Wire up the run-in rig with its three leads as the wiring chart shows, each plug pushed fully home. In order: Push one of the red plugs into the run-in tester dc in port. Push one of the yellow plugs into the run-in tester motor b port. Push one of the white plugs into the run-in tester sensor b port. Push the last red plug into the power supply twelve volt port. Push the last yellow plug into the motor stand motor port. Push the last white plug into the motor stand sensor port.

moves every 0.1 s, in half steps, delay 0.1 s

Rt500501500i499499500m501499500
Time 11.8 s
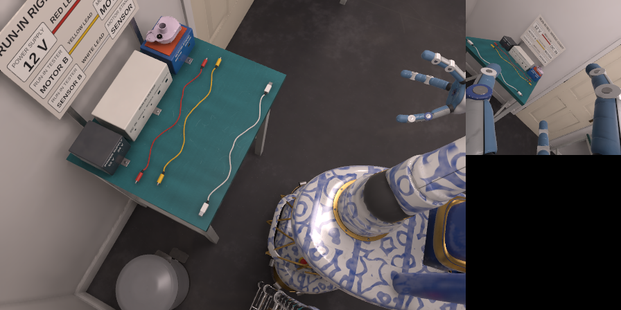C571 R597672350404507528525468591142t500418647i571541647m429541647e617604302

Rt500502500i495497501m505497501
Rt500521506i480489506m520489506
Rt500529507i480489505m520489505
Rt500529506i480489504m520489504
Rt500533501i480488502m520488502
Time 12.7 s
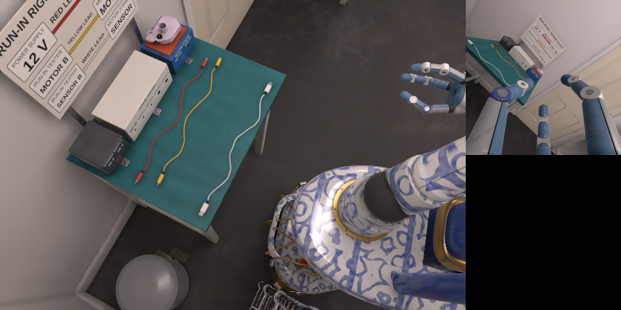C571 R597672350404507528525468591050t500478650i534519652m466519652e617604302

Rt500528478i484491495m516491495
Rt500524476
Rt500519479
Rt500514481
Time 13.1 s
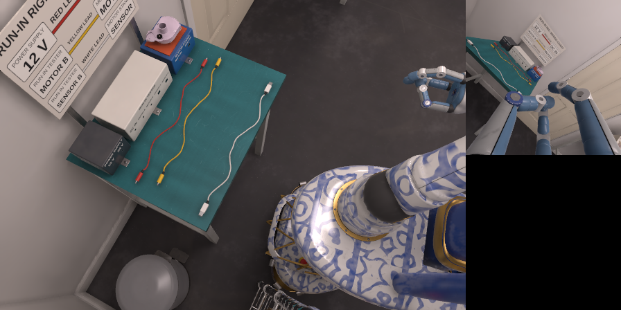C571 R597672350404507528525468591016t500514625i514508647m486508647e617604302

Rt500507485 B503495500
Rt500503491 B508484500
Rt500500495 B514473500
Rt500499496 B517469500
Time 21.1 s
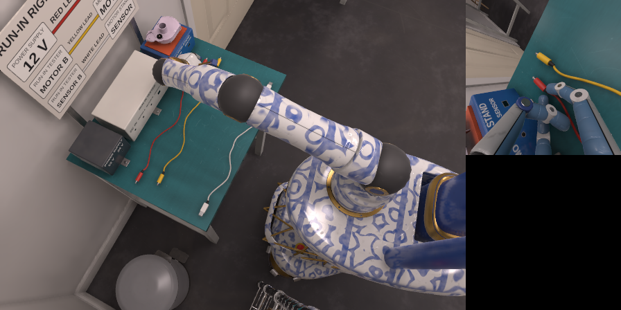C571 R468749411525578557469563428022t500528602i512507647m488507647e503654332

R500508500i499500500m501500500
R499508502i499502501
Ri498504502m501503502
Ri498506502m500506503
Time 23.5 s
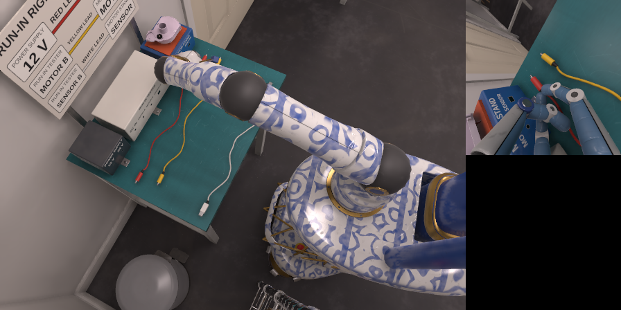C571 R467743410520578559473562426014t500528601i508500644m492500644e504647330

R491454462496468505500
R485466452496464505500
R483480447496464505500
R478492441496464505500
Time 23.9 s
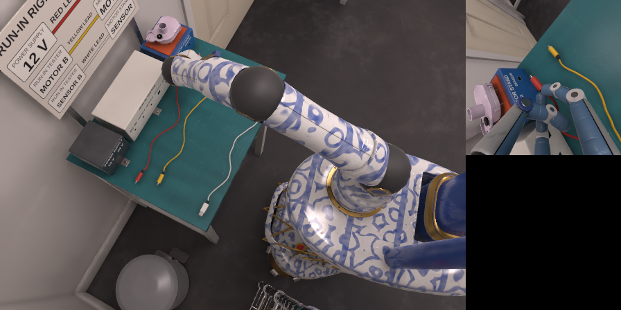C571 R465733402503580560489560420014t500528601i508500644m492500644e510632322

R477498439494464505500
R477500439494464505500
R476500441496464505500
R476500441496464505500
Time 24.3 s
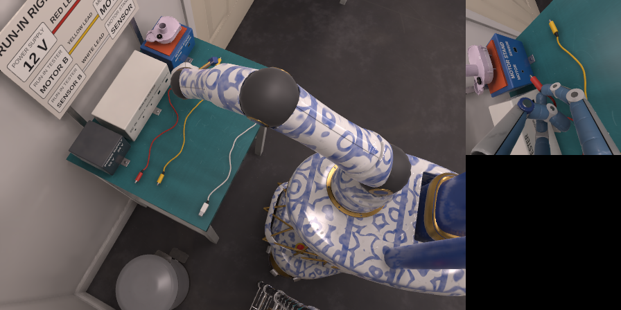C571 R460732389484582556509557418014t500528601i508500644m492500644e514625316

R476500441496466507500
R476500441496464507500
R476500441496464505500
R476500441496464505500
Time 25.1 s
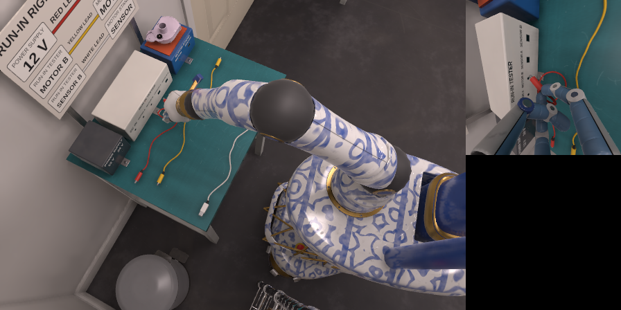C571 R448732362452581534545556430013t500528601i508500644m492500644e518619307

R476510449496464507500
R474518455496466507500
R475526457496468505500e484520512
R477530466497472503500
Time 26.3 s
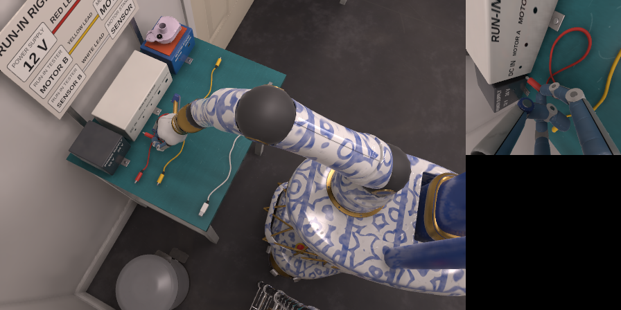C571 R438741343437578504568557454012t500528601i507498643m494499643e512626309

R496500501497500495500
R489500503497500491500
R481500507493502488500
R476498509492504485500
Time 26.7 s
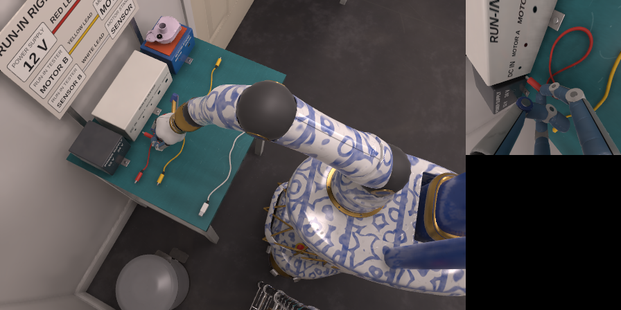C571 R437741343440580503570554453012t500527600i507498643m494499643e513626312

R475498513495504488500
R480498511498502493500
R486500506e492510500
R490500505499500498500e495506503
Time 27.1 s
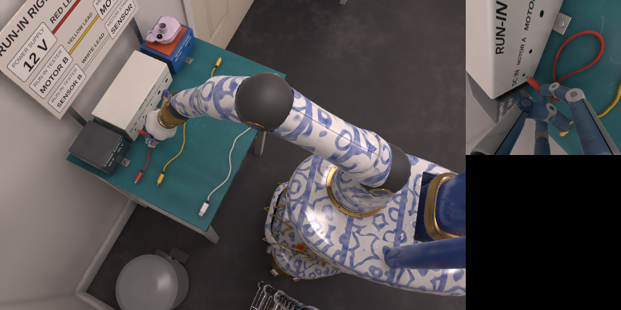C571 R432741345447585501573546450012t500527600i507498643m494499643e512628316

R493500504e496504501
R495498503e498504499
Re500502500
hold
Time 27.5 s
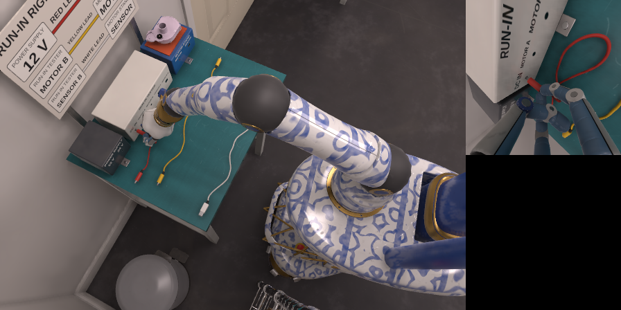C571 R431741346448585500574545449012t500527600i507499643m494499643e511629316

hold
hold
R495500503
R493498504
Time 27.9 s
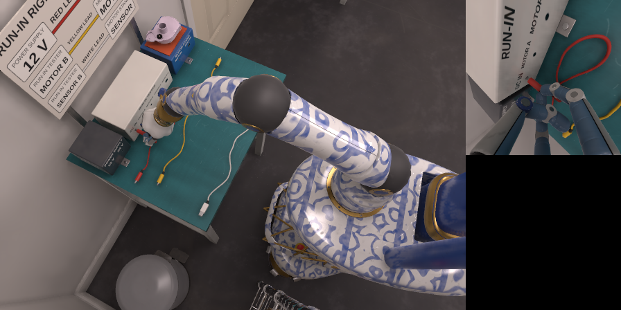C571 R431741346448585500573545449011t500527600i507499643m494500643e511629316

R490496505
R488496507
R484496510
R482496511
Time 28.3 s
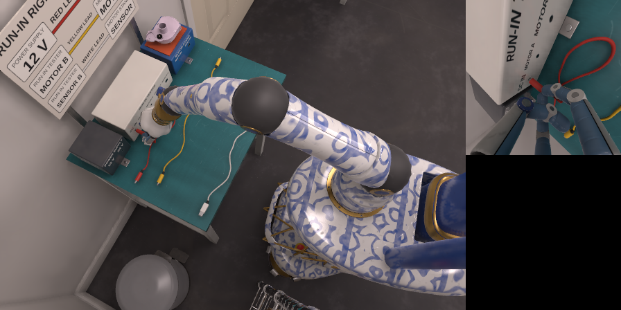C571 R429740347448586500574545449012t500527600i507502644m494502644e510630316

R482496511i489494493
R482496511t500501501m512491492
R482496511i489490492
R487498509t500501502
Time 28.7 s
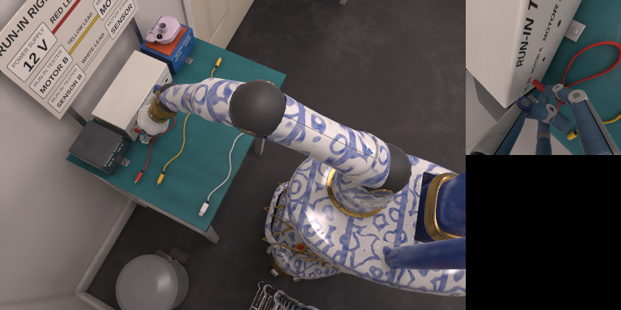C571 R427740348449586500574544449015t500528601i508506645m493505645e509631315

Rm511489491
hold
R490500505
R495502503
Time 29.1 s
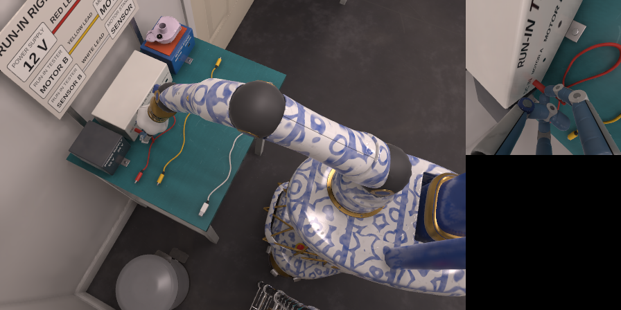C571 R427740348449586500574544449016t500529602i508506645m493506645e509632315

R500504500
R505504497
R506504495
R505502497
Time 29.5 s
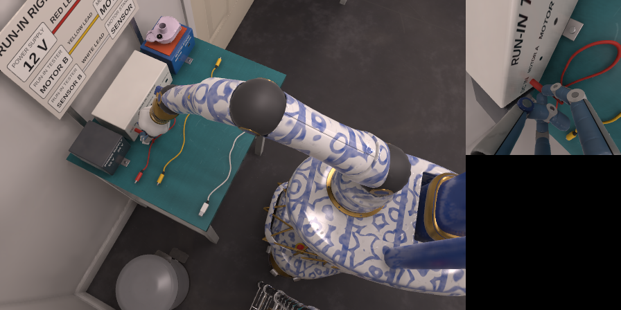C571 R428741347448585500574545449013t500529602i508500644m493500643e509631315

R502502499i489497493m511496493
hold
Ri489499494m512498493
hold
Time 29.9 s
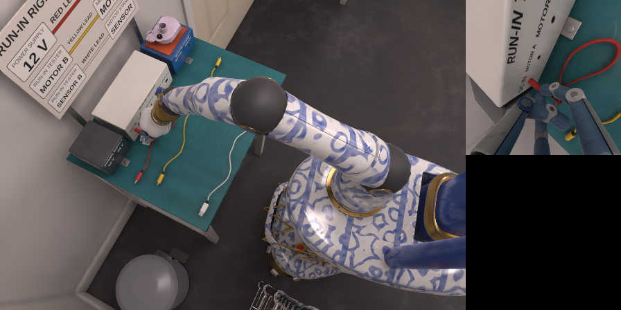C571 R429741347448585501573545449013t500529603i508498643m493498643e510631316

Rt500499498i507504501m492505502
Ri510505501m488507503
Ri509505500
Ri507505502m492506503
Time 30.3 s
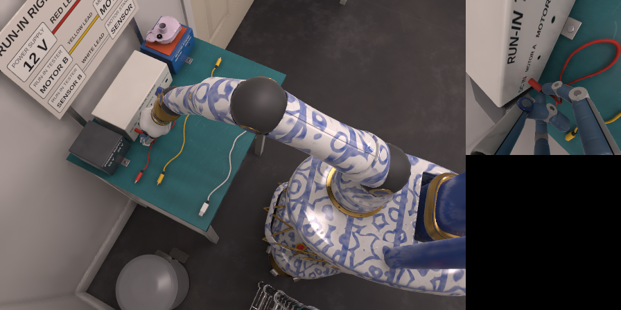C571 R429741347448585501573545449021t500528601i513501643m486502645e510631316

Ri499504502m501503501
Rt500500501i497503503m505501501
Rt500501501i495502502m506500500
Rt500501502m504500500
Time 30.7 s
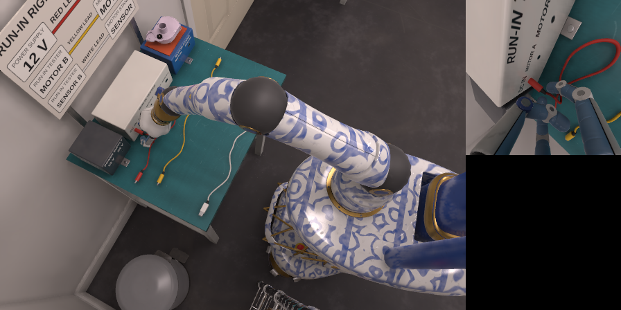C571 R429741347448585501573545449024t500528601i515506646m485506647e510631316

hold
hold
R502490499
R507480496499498502500
R517468493501494502500
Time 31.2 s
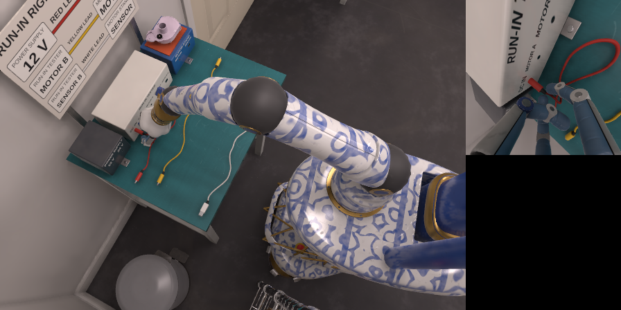C571 R429740347448585501573545449022t500529603i513507647m488506646e510630315

R526462489501488502500t500500499
R530460484503480503500
R532464483503474503500
R527474485503468505500
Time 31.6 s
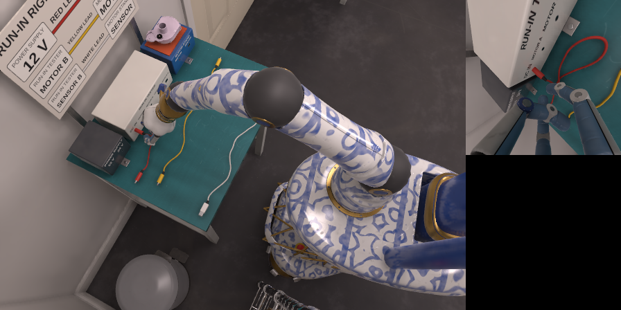C571 R434733344446584497576548457022t500529602i512507647m488506646e516623316

R521486487503464505500t500500501
R512496489505462506500
R507498492504460507500
R504500493504460507500t500500499
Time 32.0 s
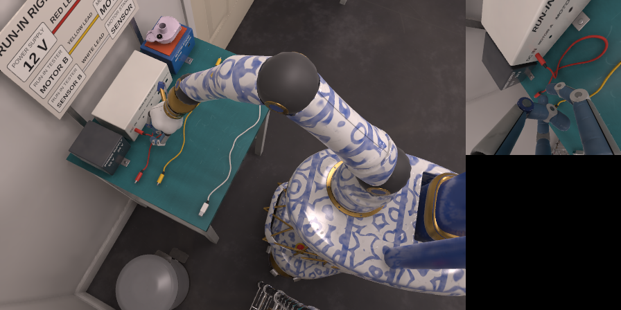C571 R438729341444582486582552478022t500529603i512507646m488506646e521619320

R504500493504462507500t500499498
R505500491504462507500
R506502494505462506500
R504502493503462505500
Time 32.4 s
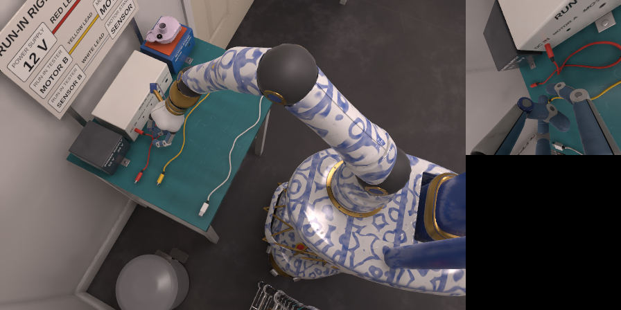C571 R439729339446579473582557505021t500528601i512507646m488506646e521621325

R502500492502462507500t500500501
R502500492504462507500t500501502
R505500491504462507500
R505500491504462507500
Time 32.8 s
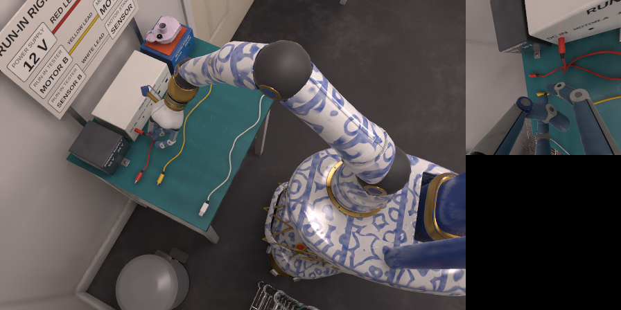C571 R440729337451578461574561529021t500528602i512507646m488506646e519624329

R505502491504462507500
R505506489505462506500t500500499
R507512485505462506500t500499498
R508524480504462507500
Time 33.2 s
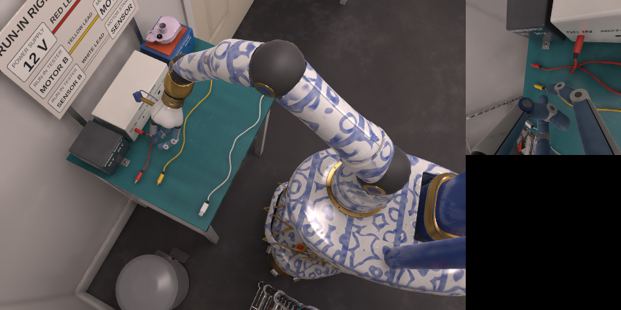C571 R441730334460577451559563550022t500529603i512507646m488506646e517628332

R513536472504462507500
R513540471505466506500
R511538470503470505500t500500501
R509530478503478505500t500501502
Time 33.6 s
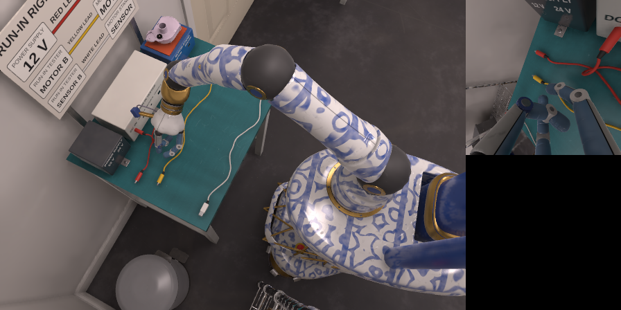C571 R444736329471577444540563566021t500528601i512507646m488506646e514633333

R507520485501486502500
hold
hold
Rt500500498
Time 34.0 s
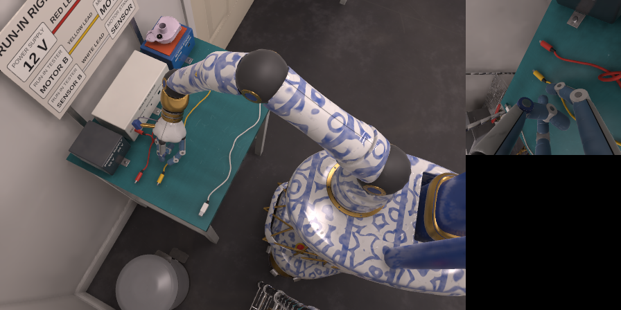C571 R446741325476577441530563571022t500529603i512507646m488506646e512637333

R500500500t500499498
hold
R499502496
R496506493502498501500
R494512486502496501500t500500501
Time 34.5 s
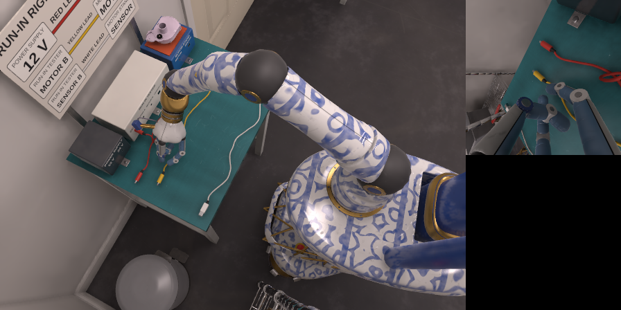C571 R445742325476577442531563571021t500528601i512507646m488506646e512637333

R491516481t500501502
R490518478500496500500
R490520478
R493518483502498501500
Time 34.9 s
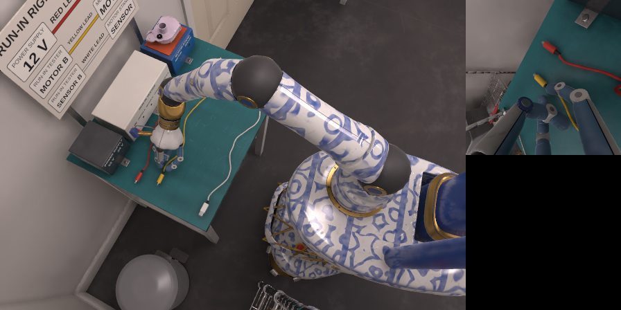C571 R444745320478578441528563572022t500529603i512507646m488506646e510639332

R495516488t500500498
R498514493499498502500t500499498
R500510500
R499506502500500500500
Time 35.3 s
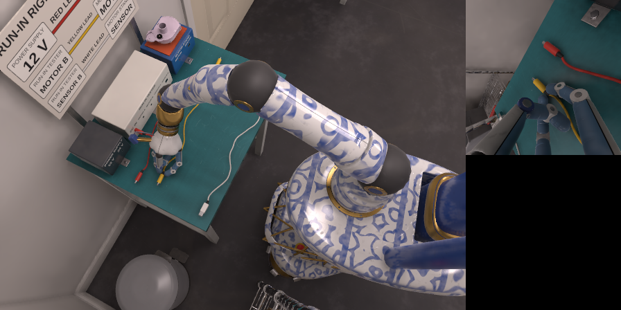C571 R443749318478578441527563573021t500528601i512507646m488506646e508642331

R500504500
Rt500500501i500502501m501502501
Rt500501502i500503502m502503502
Ri500504502m502505502
Ri500505502m502506502
